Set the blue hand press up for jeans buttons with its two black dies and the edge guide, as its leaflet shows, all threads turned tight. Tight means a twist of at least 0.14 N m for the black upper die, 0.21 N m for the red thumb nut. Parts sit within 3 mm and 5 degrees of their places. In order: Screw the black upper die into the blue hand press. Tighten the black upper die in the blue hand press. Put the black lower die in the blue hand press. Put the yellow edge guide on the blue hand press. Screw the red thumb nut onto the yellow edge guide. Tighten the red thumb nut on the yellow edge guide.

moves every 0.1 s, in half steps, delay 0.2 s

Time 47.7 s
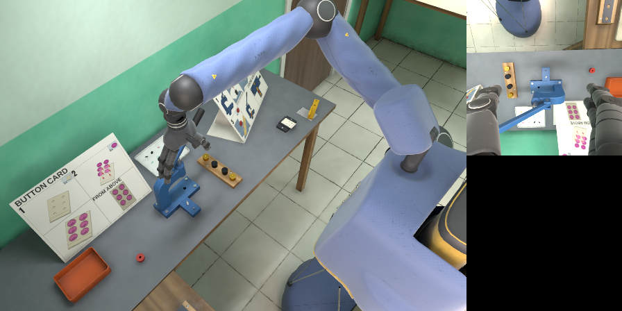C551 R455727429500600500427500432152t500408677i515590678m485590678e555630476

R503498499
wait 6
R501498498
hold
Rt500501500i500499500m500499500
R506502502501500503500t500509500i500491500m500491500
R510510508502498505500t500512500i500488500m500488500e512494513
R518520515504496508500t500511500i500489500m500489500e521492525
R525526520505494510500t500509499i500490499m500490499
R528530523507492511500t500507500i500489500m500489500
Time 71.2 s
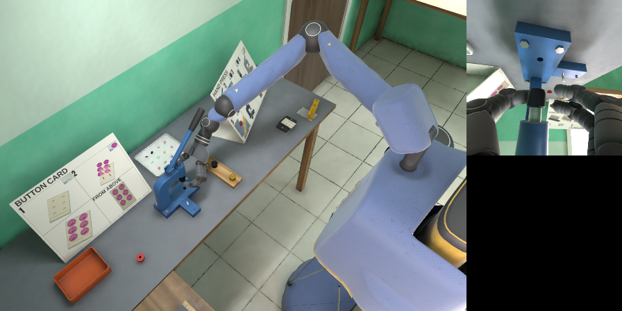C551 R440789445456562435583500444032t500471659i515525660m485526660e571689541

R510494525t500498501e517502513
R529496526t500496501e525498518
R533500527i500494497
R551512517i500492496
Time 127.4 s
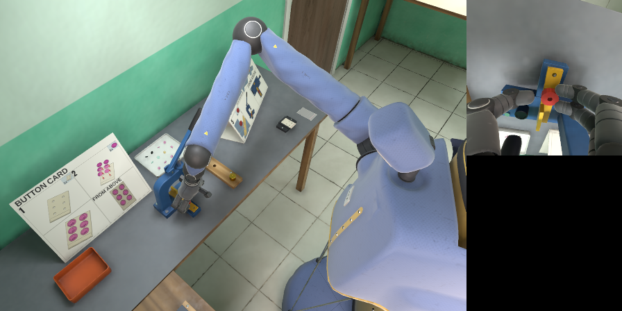C551 R447801436480597513446500416033t500472658i515527660m485528661e512660504

R462498494i500496499m500499499
R477500459i500494498m500502500e473506462
R504498455i500498499m500502501e482498468
R528494470m500502501
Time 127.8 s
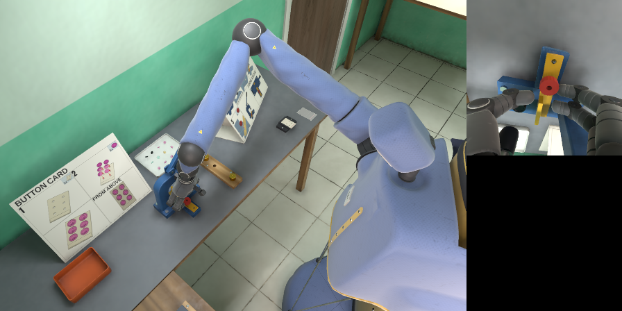C551 R440801436480597513445500416031t500472658i515527660m485524659e509662501

R539496470t500504499
R537498465t500507498
R538500489t500509497
R539498521t500510497e519496530
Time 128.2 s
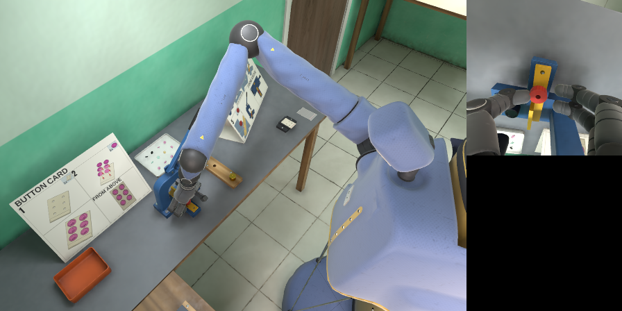C551 R446801431480597513446500416038t500466661i515526660m485526660e509661499

R511496538t500504498e520498533
R475498538t500499500e509508522
R454500536e501514515
R451500529m500495499e497514508
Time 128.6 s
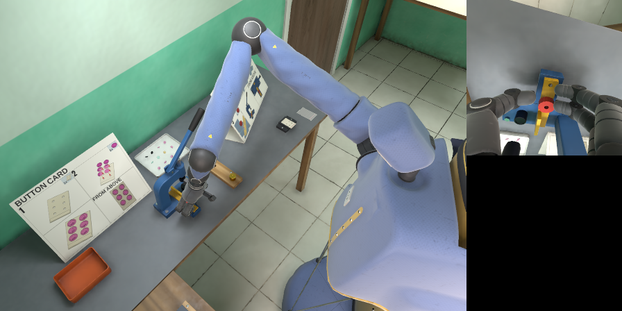C551 R449801434479597513446500416031t500475658i515526660m485530661e512660504

R460498494t500499501i500498500m500498499
R477500457i500495500
R504498455i500498500
R528496470
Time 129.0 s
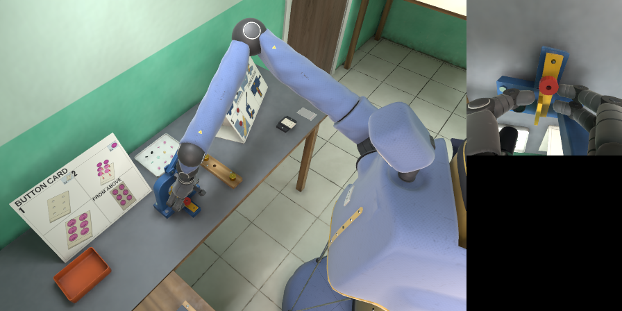C551 R440801436480597513445500416032t500472658i515527660m485526660e509662501

R539498470t500504498e496496492
R537498465t500507497e495496485
R538498489t500509497e506498507
R539500521t500510497e520500533
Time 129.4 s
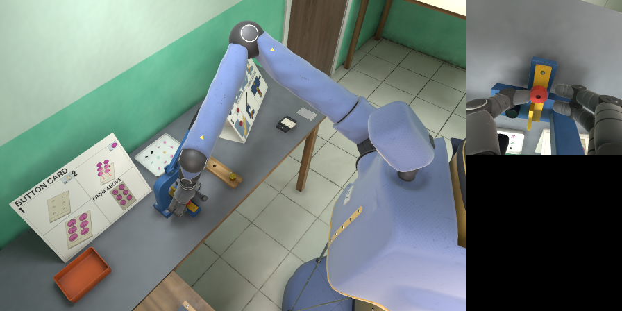C551 R446801431480597513446500416038t500466661i515526660m485526660e509660499

R511498540t500503499
R475498540t500499500
R454500536m500498500
R452502527t500498501m500496500e495512507
